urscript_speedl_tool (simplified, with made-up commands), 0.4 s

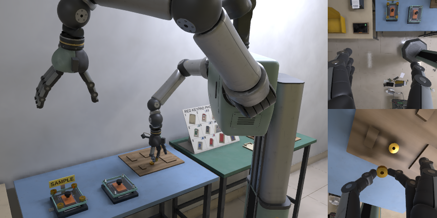R -36 730 1441, 0 100 1, 43 -1 90, 21, tips 0 -21 145, 23 85 142, 0 18 146, -23 85 142. L -263 201 752, -20 97 16, 86 9 50, 126, tips 0 76 145, 23 -74 147, 0 -74 147, -23 -74 147. Base. Camera 1588, 0 29 96, 100 -1 0

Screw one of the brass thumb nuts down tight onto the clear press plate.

right: speedl(in_tool([0.076, -0.181, -0.071, 0.00, 0.00, -0.54]), a=5)
right: rq_move(243)
right: set_thumb([0.000, 0.000, 0.000])
right: set_index([0.000, -0.002, 0.001])
right: set_middle([0.000, 0.000, 0.000])
right: set_ring([0.000, -0.013, 0.006])
left: speedl(in_tool([0.000, -0.001, 0.001, 0.00, 0.00, 0.00]), a=5)
left: rq_move(0)
left: set_thumb([0.000, 0.000, 0.000])
left: set_index([0.000, 0.000, 0.000])
left: set_middle([0.000, 0.000, 0.000])
left: set_ring([0.000, 0.000, 0.000])
set_base([0.000, 0.000, 0.000])
